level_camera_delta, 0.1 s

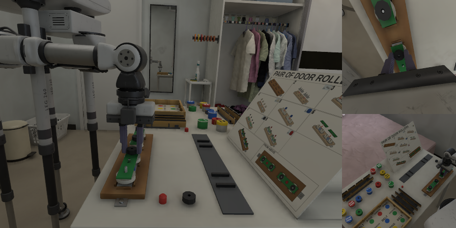R -92 219 479, 0 100 0, 100 0 -3, 27. Base. Camera 274, 1 25 97, 100 -4 0

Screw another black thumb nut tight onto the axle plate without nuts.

R500501500501561499474 B500500500
